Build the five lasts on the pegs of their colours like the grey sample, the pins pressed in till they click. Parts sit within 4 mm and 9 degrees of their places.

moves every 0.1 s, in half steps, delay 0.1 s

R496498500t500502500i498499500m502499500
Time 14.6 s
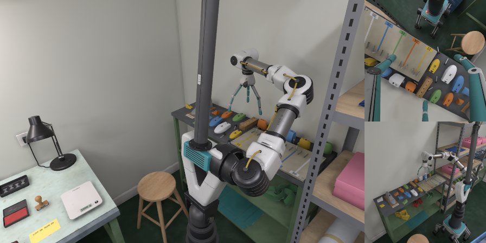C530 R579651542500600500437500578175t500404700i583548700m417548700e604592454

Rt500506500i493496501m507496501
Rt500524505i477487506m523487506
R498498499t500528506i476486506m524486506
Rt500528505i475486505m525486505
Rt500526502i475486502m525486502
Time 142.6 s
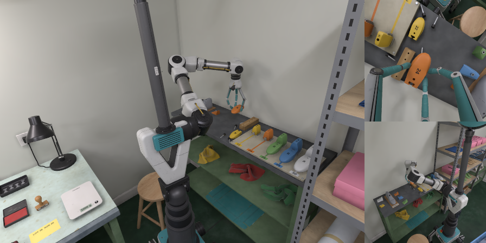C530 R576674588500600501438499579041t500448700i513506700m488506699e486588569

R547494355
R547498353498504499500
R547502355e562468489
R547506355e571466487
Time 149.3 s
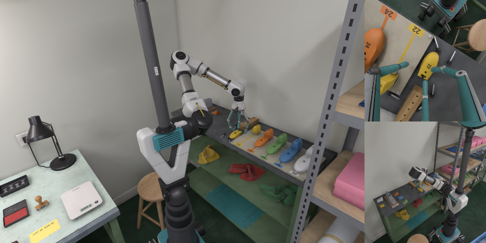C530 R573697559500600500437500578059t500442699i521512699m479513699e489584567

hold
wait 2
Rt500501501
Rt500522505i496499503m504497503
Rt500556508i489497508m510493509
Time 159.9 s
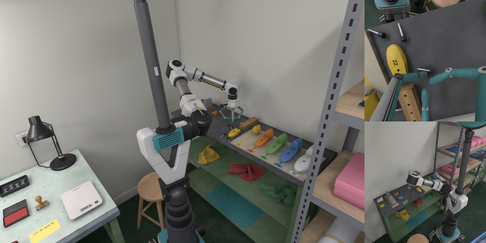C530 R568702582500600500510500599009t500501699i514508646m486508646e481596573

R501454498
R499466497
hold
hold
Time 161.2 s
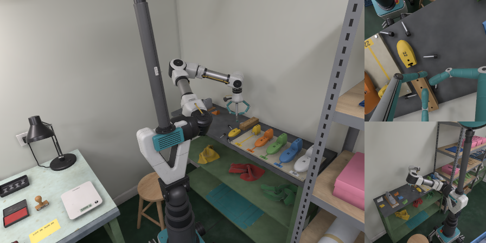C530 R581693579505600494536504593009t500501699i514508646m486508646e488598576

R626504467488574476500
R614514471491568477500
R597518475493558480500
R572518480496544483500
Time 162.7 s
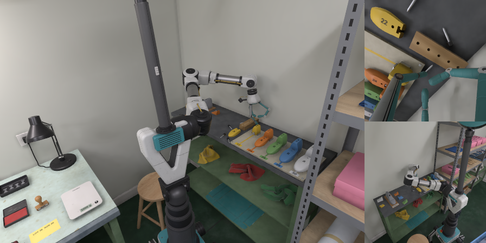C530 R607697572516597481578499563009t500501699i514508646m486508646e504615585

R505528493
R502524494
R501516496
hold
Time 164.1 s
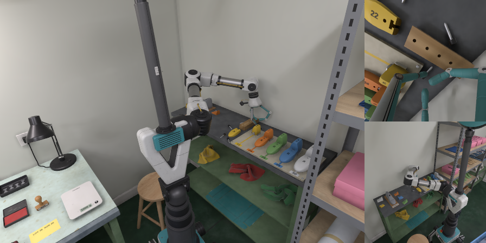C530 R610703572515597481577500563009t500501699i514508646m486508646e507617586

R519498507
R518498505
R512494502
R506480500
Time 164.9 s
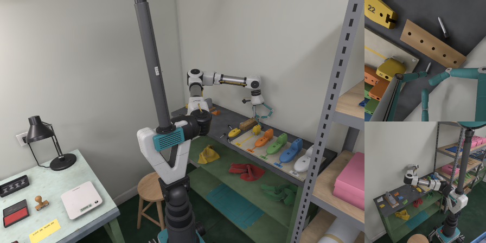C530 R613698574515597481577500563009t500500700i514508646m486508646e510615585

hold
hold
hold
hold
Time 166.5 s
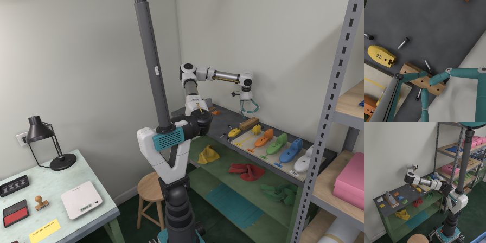C530 R591696590500600499578500563009t500500700i514508646m486508646e499606581

hold
hold
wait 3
R501506498
R501516498
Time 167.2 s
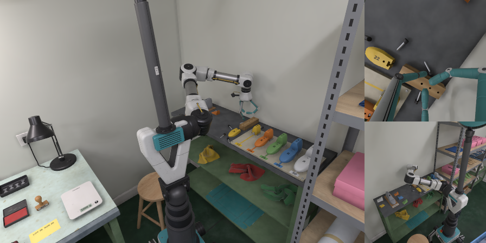C530 R591697590500600500578500563009t500500700i514508646m486508646e500606582

R501530498
R501538498
R500534500
R499524504501502498500
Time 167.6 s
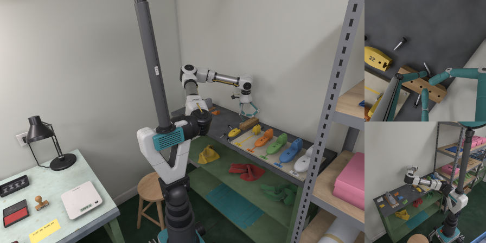C530 R591703591500600500578500563009t500500700i514508646m486508646e500609583

R499512508
R497504514
R497498518
R495498519502500501500
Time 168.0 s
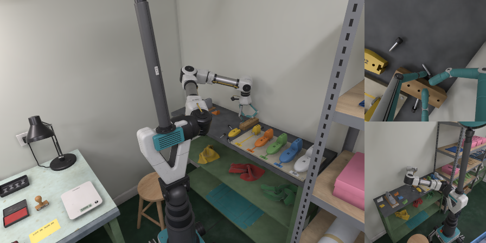C530 R591704593500600500578500562009t500500700i514508646m486508646e500610583

R494496521
R492496521
R490496520
R489498517
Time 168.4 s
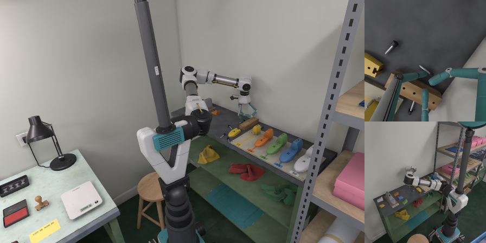C530 R590704597500600500578500562009t500500700i514508646m486508646e500610583

R487498517
R485498516
R484496515
R482496514
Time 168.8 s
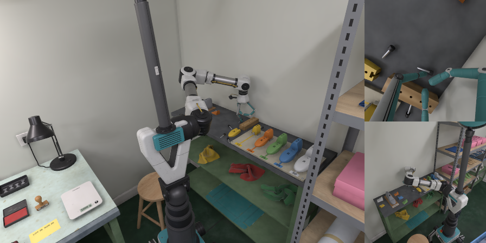C530 R588704599500600501578500562009t500500700i514508646m486508646e498611583

R482496513
R481498512
R479498509
R477498509
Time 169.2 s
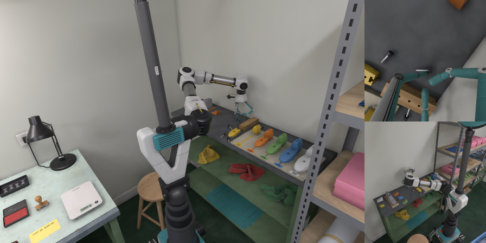C530 R585704602500600501578500562009t500500700i514508646m486508646e495611583

R476496506
R477496504
R478496502
R477496500
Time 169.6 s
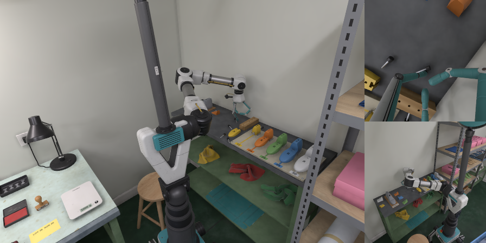C530 R581704603500600501578500562009t500500700i514508646m486508646e492611582

R477498500
R475498497e488500498
R476498495e488500498
R477496493e484498496
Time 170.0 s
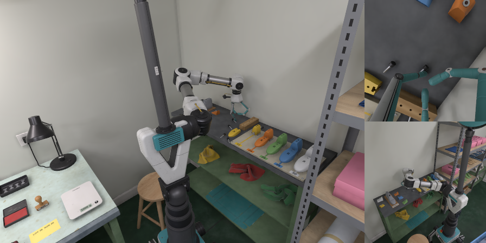C530 R577704603500600501578500562009t500500700i514508646m486508646e489611581

R476496491e484500496
R478496490e488502498
R480496490e488502498
R484492492e496500499
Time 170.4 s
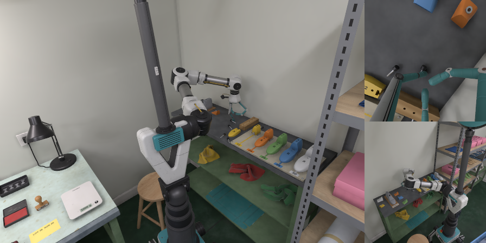C530 R575704602500600501578499562009t500500700i514508646m486508646e486610580

R491478495
R498464495
R499454497
R499454497
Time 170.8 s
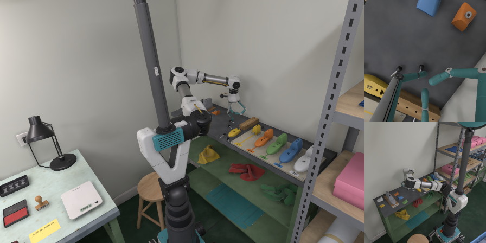C530 R574700602500600501578499562009t500500700i514508646m486508646e485608579

R499466497
R499478497
hold
hold
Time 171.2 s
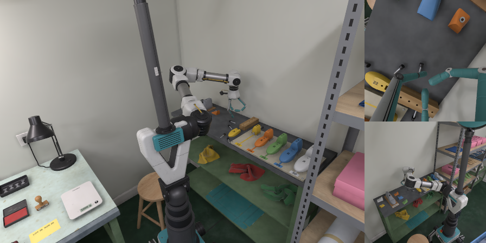C530 R574696601500600501578500562009t500500700i514508646m486508646e484607579

hold
hold
R497494490500490500500
R496490481500480500500
R492482465500460500500
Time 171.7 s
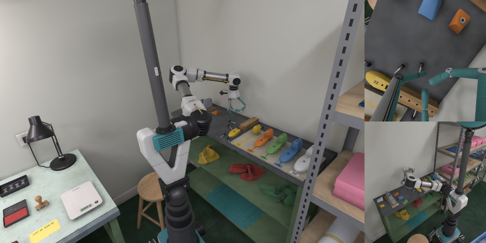C530 R573696601500600500576500565009t500500700i514508646m486508646e484606578

R488474448500442500500e494460481
R484474434500428500500
R483476427500420500500
R484484425498416499500
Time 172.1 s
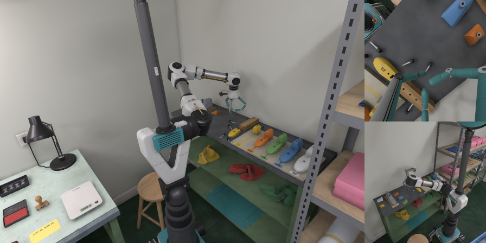C530 R572692592500600501550499587009t500500700i514508646m486508646e482599574

R482490425498412499500e492452471
R482494425498412499500e499450470
R482498425498412499500
R482504425498412499500
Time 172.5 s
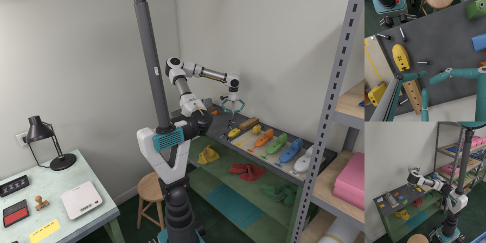C530 R569691579500600500499500600009t500500700i514508646m486508646e481591569

R482510425498412499500
R483518427500414500500e513452471
R483522432500420500500e521456474
R485522443500434500500
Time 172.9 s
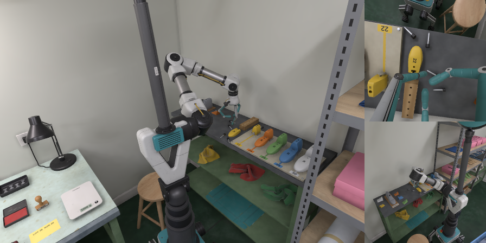C530 R566694570500600501460500592009t500500700i514508646m486508646e482583564

R489518457498450499500
R493510474498470499500
R497504486
hold
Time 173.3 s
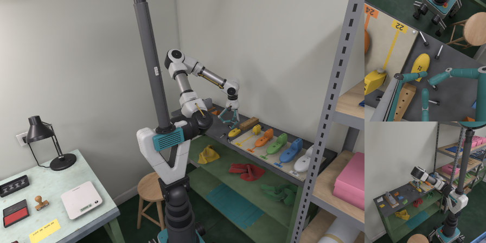C530 R565696565500600500441500581009t500500700i514508646m486508646e483580562

hold
hold
Rt500491498i492495505m508496505
Rt500490499
Rt500486501i492495505m508496505
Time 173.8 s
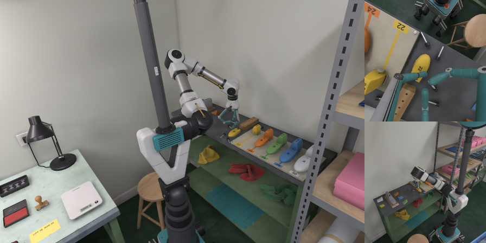C530 R565697565500600500441500581005t500493699i508505650m491505650e483580562

Rt500482502i496498506m504497506
Rt500482502i499500507m502499506
Rt500483501i500501507m501500507
Rt500483500i502502507m499501507
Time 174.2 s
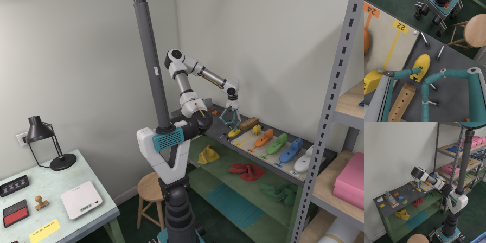C530 R565697565500600500441500581014t500473701i506503657m494504657e483580562

Rt500483499i503502507m497501507
Rt500483499i503502507m496502507
Rt500487499i504502507m496502507
Ri504502507m496502507
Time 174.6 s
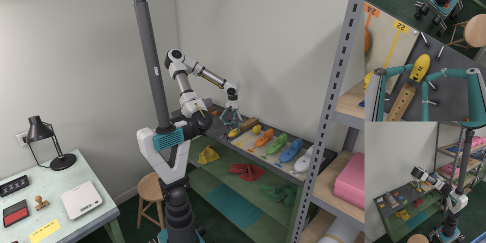C530 R565697565500600500441500581034t500452700i509505667m491505666e483580562

Ri504503507m496503507
Ri505503507m495503507
Ri505503507m495503507
Ri491495504m508495504
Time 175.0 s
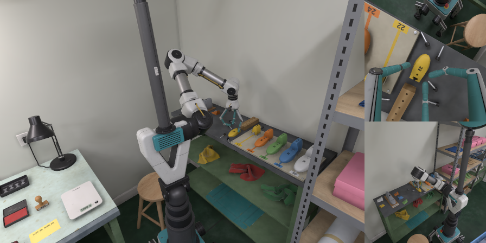C530 R565697565500600500441500581048t500447700i516509677m484509677e483580562

Ri491495504m509495504
Ri491495504m509495504
Ri495497504m506496504
Ri498499505m502498505
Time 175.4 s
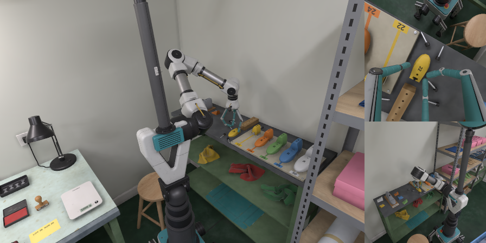C530 R565697565500600500441500581034t500447700i507504682m493504682e483580562

Ri501500505m499500505
Ri503502506m496503506
Ri505503506m495503506
Ri506503506m495503506
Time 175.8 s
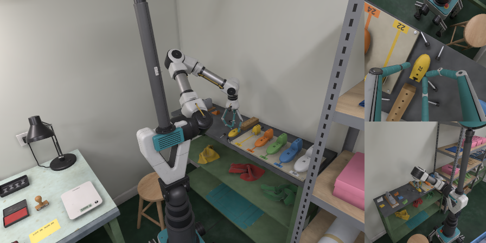C530 R565697565500600500441500581036t500447700i509505689m491505689e483580562

Ri506504506m494503505
Ri506504505m494504505
Ri507504505m493504505
Rm494504504
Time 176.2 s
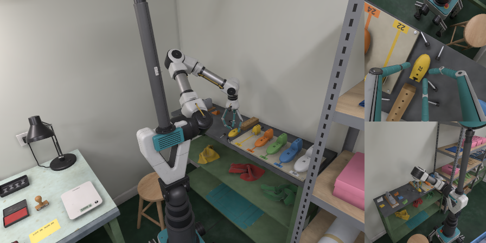C530 R565697565500600500441500581048t500447700i517510697m484509696e483580562

hold
hold
R499504497
R499512497
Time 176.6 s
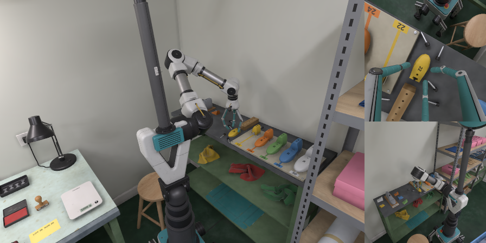C530 R565697565500600500441500581055t500447700i520512699m479512699e483580562

R500524496
R500532496
R498530495
R499524497
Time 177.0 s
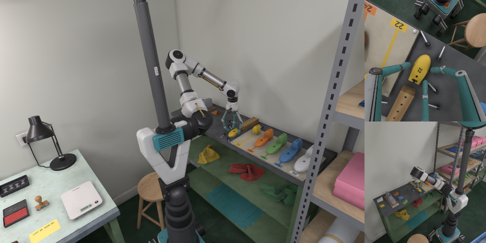C530 R565701565500600500441500581055t500447700i520512699m479512699e485581564

hold
hold
hold
hold
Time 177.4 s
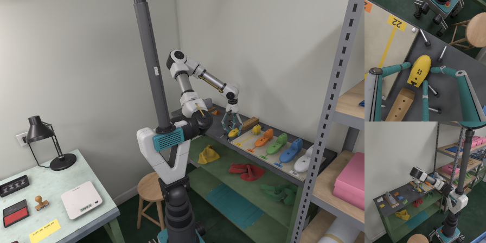C530 R565703565500600500441500581055t500447700i520512699m479512699e485582564

Rt500511500i491495500m510494500
hold
hold
Rt500507499i495497500m507495500
R499498497t500511499i493495500m508493499
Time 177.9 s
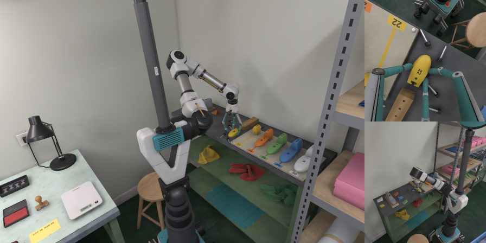C530 R565703565500600500441500581040t500454700i514509700m486509700e485582564

Rt500514498i491493499m510491498
Rt500517497i490491498m511488496
Rt500519497i489489495m512487494
Rt500521497i490488494m510486494
